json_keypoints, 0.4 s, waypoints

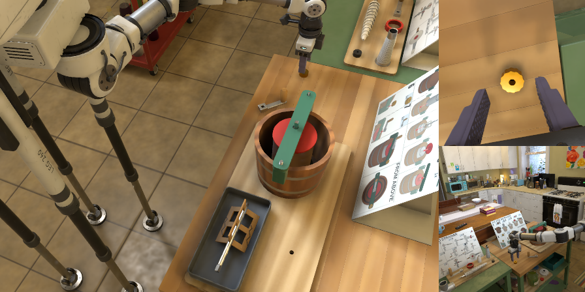R 727 403 51, 0 0 -100, 22 97 0, 52. Camera 687 -621 987, -15 57 -81, 98 18 -5
{"arm": {"points": [727.0, 403.6, 170.8, 719.0, 368.1, 51.0, 735.1, 438.1, 50.7]}}

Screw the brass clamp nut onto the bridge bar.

{"arm": {"points": [728.2, 403.0, 134.3, 720.5, 367.9, 14.4, 736.1, 438.0, 14.3]}}
